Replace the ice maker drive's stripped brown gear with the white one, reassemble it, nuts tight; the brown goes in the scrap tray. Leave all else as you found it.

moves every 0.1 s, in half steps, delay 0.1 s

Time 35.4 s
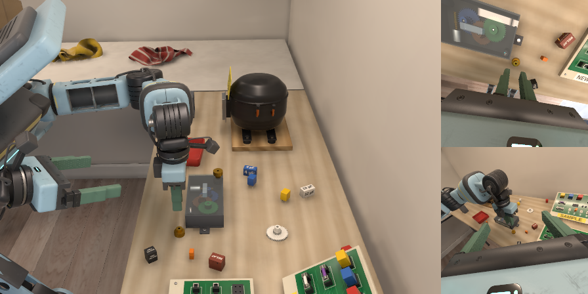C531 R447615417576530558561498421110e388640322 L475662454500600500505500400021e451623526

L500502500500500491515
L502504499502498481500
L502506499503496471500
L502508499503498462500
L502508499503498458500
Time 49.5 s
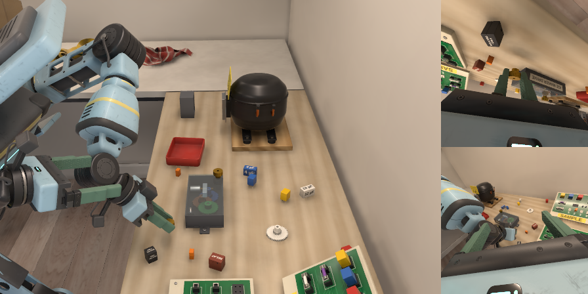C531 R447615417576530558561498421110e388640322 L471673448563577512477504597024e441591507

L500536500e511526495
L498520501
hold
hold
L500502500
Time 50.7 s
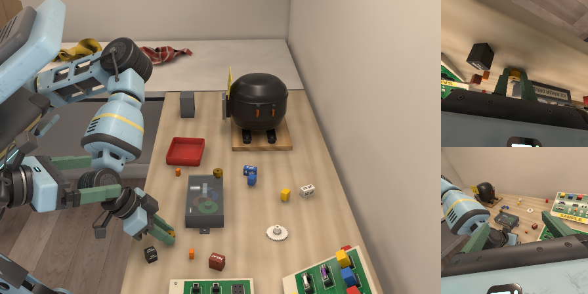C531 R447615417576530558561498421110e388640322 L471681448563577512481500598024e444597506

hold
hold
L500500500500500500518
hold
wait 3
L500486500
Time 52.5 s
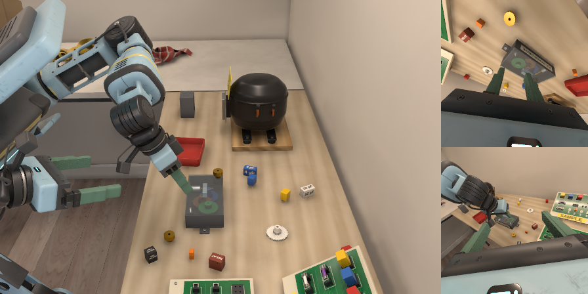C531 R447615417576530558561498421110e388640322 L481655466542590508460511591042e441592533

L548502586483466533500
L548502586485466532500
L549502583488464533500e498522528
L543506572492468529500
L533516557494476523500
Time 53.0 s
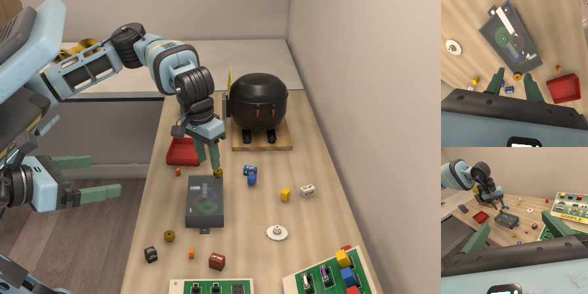C531 R447615417576530558561498421110e388640322 L494656489510599502430506571042e440601549

L522524538496484515500
L510526520499492507500
L503520505
hold
L500502500
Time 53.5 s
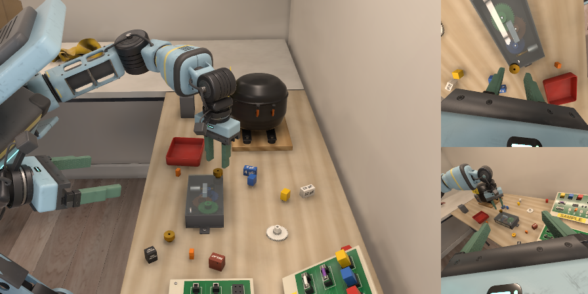C531 R447615417576530558561498421110e388640322 L497661496500600500423500564042e442606550

hold
hold
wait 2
L500506500500520500497
L500512500500544500500
L500518500500566500500
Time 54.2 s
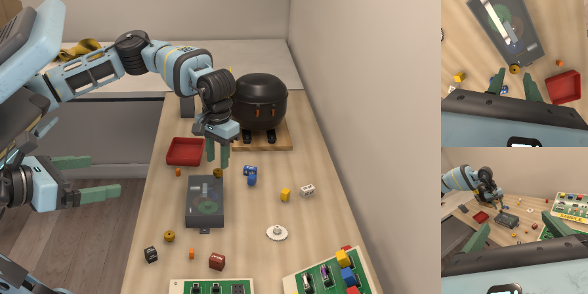C531 R447615417576530558561498421110e388640322 L497662496500600500431500572039e442606550

L500522500500582500500e504512500
L501526502500590500500e504516503
L501524502500590500500e502514504
L500522500500580500500
L500518500500566500500
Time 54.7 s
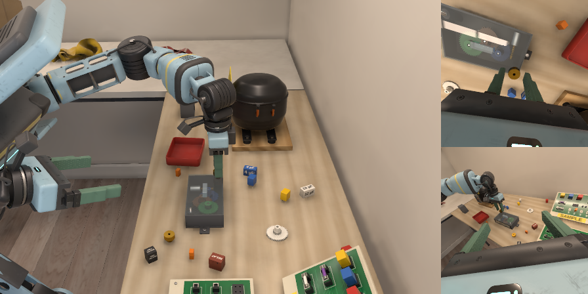C531 R447616417576530558561498421110e388640322 L498668497500600500501500600039e443610551

L500512500500548500500
L500508500500532500500
L500504500500516500500
L500502500500504500481
hold
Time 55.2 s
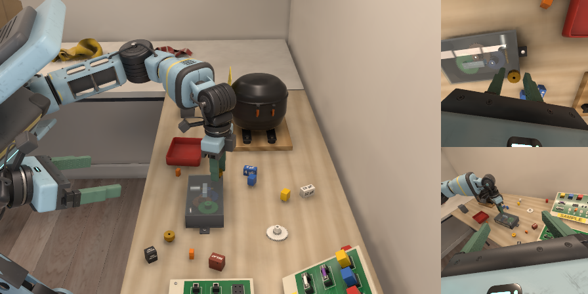C531 R447615417576530558561498421110e388640322 L498671497500600500533500594039e443613551

hold
hold
hold
L501498502500500500493
L501498502500500500504
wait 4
L500498500500456500500
L500498500500414500500
L502498499500398500500e500490496
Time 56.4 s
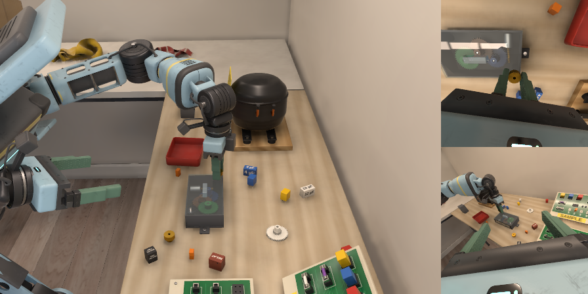C531 R447615417576530558561498421110e388640322 L498671496500600500521500598024e443613551

L502498499500396500500
L503498501500396500500
L503498501500396500500e498486496
L503498501502396499500
L503498501502396499500
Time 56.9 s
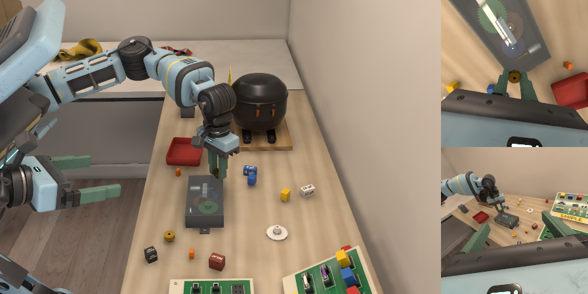C531 R447615417576529558561498421110e388640322 L498671496500600500424500566024e443610550

L503498501500396500500
L501498502500396500500e498486496
L501498502500396500500
L501498502500398500500
L501498502501396502500
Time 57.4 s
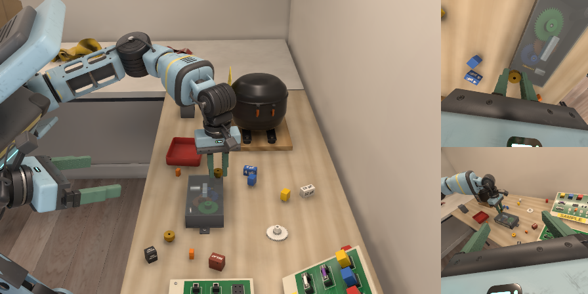C531 R447615417576530558561498421110e388640322 L498671496500600500403500474024e442608550

L501498502501394502500e498484492
L501498502502396499500
L501498502502398499500
L501498502502396499500
L501498502500394500500e498484492
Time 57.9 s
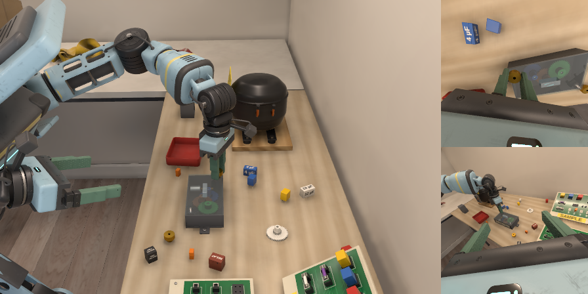C531 R447616417576530558561498421110e388640322 L498671496500600500467500405024e442605549

L501498502501396502500
L499498503503398501500
L499498503502396499500e500498500
L499498503502396499500
L499498503500396500500
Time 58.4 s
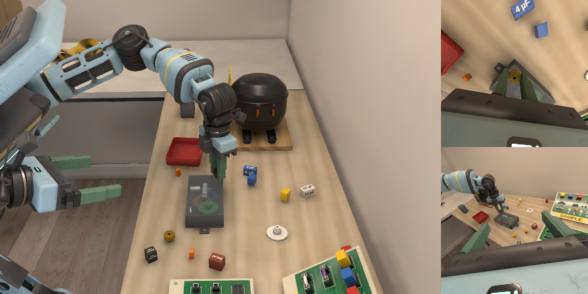C531 R447615417576530558561498421110e388640322 L498671496500600500561500420024e441602547

L501498502500396500500e501504502
L500498500503396501500
L498498501503396501500
L498498501500396500500
L498498501500404500500
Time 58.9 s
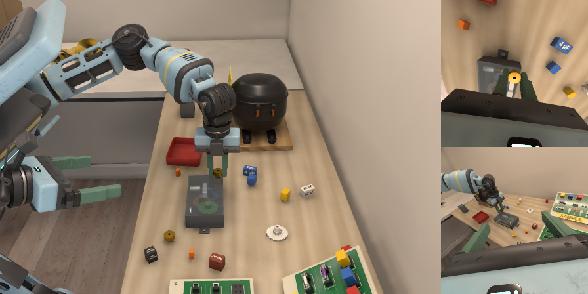C531 R447616417576530558561498421110e389640322 L498671496500600500600500496024e441601547

L498498501500438500500
hold
hold
hold
L501498502501546502510
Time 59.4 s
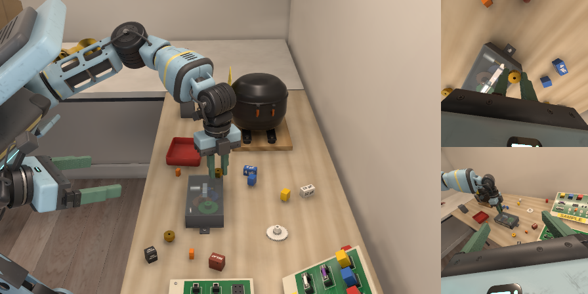C531 R447616417576530558561498421110e389640322 L498671496501600500591500542024e441600546

L501496502500592500509
L500498500500608500500e501510506
L499500498500608500500
L499500498500608500500
L500502500500608500500
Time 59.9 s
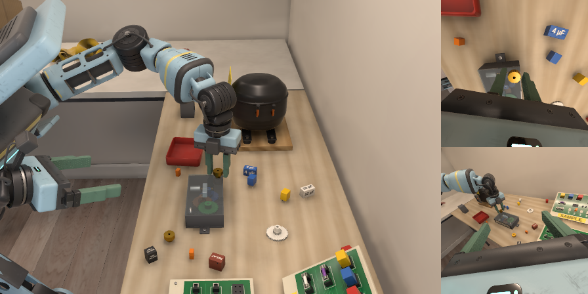C531 R447615417576530558561498421110e388640322 L498670496500600500592500460033e441602548

L500500500500608500500
L500500500500608500500e502510504
L500500500500608500500
L500500500500608500500
L500500500500608500500
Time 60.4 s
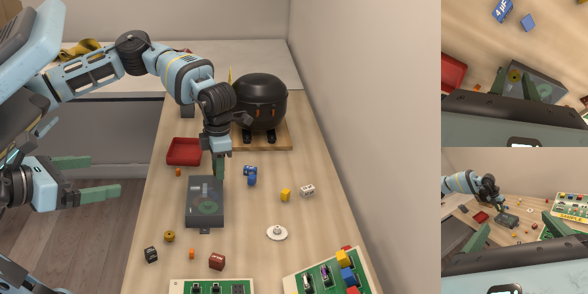C531 R447615417576530558561498421110e388640322 L498670496500600501514501401033e442606549

L500500500498608501500e501504502
L500500500498608501500
L500500500500608500500
L500502500500608500500
L500500500500608500500
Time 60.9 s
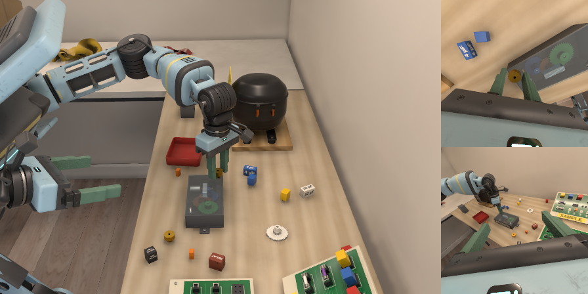C531 R447616417576530558561498421110e388640322 L498670496500600500423500436033e443609550

L501500502500608500500
L500500500500608500500e499504503
L500500500498608501500
L500500500500608500500
L500500500500606500500
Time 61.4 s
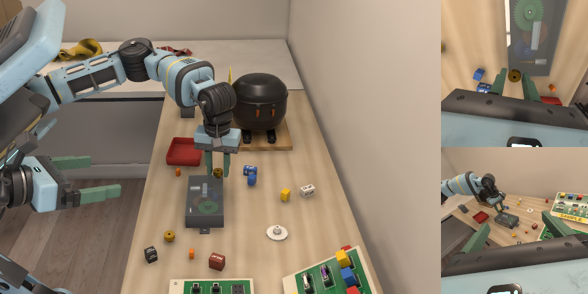C531 R447616417576530558561498421110e388640322 L498670497500600500405500532033e443612551

L499500498500608500500e502504499
L500500500500608500500
L500498500500608500500
L500500500500608500500
L500500500500608500500
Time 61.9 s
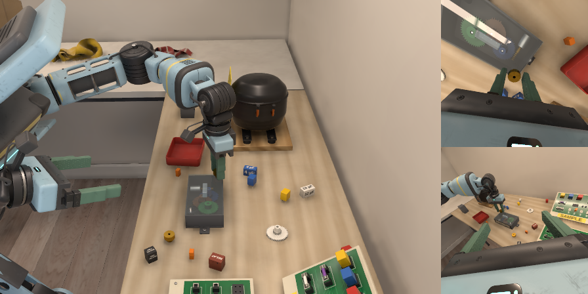C531 R447615417576530558561498421110e388640322 L498670497501600500477500597033e443614551

L500500500500608500500e500500500
L500500500500592500488
L500500500500516500500
L501500502501436502500
L501502502501400502500
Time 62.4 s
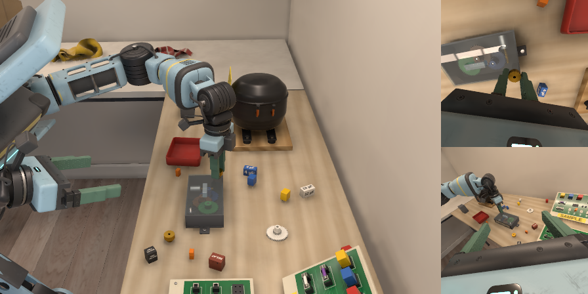C531 R447615417576530558561498421110e388640322 L498670496501600500531500595025e443615552

L501502502500392500500e499490498
L501500502500388500495
L500500500500390500500
L500500500502390499500
L500500500502390499500
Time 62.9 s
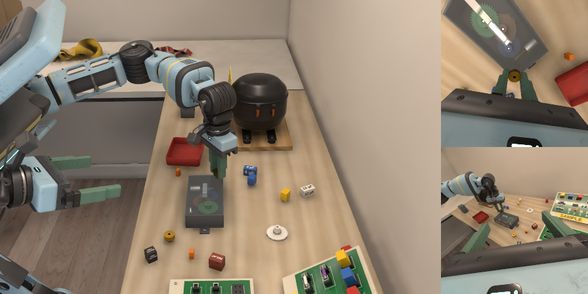C531 R447615417576530558561498421110e388640322 L498670496500600500435500576025e443613551

L501500502500392500500e499490498
L501500502500392500500
L501500502500392500500
L500500500500390500500e500488496
L500500500500390500500
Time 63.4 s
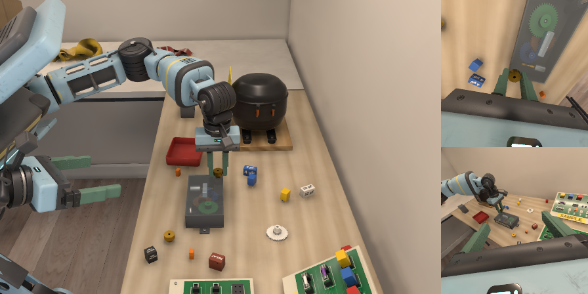C531 R447615417576529558561498421110e388640322 L498670496500600500401500484025e443612551

L501500502501390502500
L501500502501392502500
L501500502502392499500e498488496
L501500502502390499500
L501500502502390499500e497484495
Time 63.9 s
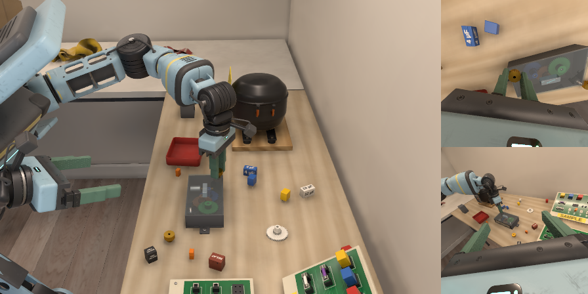C531 R447615417576529558561498421110e388640322 L498670496500600500462500407025e442609550

L501500502500390500500
L501500502500392500500
L501500502503392501500e498484492
L501500502503392501500
L501500502502390499500
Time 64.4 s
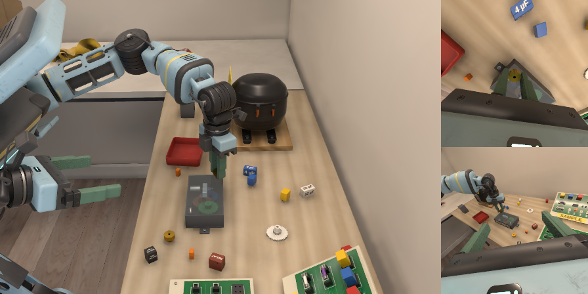C531 R447615417576529558561498421110e388640322 L498670496500600500552500414025e442605549

L501500502502390499500
L501500502500390500500e498484492
L501502502500390500500
L501502502500390500500
L501502502501398502500
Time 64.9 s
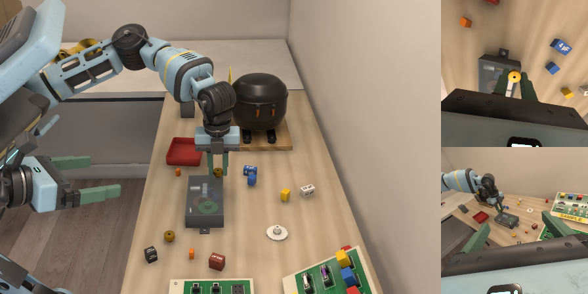C531 R447615417576529558561498421110e388640322 L498670496501600500600499500025e441601547

L501502502501436502500
hold
hold
hold
L501502502500546500510e502502499
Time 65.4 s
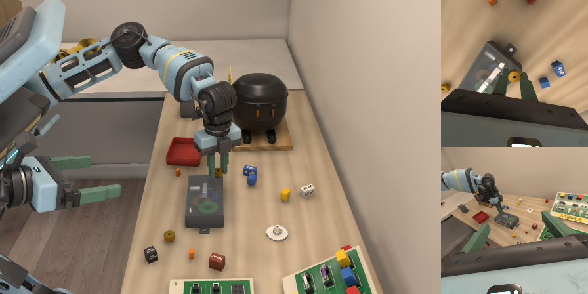C531 R447615417576529558561498421110e388640322 L498670496500600500588500547025e441600546

L501504502500592500508
L500504500500610500500
L499500498500610500500
L499500498500610500500
L500500500500610500500e501512506
